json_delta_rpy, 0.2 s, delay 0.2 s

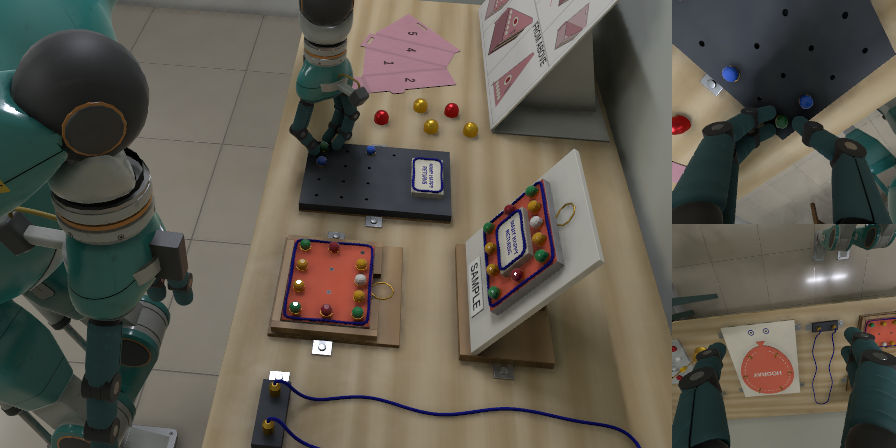R 359 -415 265, 0 0 -100, 0 100 0, 126, tips 0 -75 146, 12 74 147, -12 74 147. L 405 190 33, 1 0 -100, -67 -74 0, 17, tips 0 18 146, 12 -17 147, -12 -17 147. Base. Camera 544 -755 744, -9 73 -68, 99 15 3

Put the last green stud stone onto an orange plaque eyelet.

{"left": {"grip": 0.05, "thumb": {"thumb_x": 0.0, "thumb_y": -2.6, "thumb_z": -0.1}, "index": {"index_x": 0.0, "index_y": 2.3, "index_z": 0.1}, "middle": {"middle_x": 0.0, "middle_y": 3.0, "middle_z": -0.1}}}
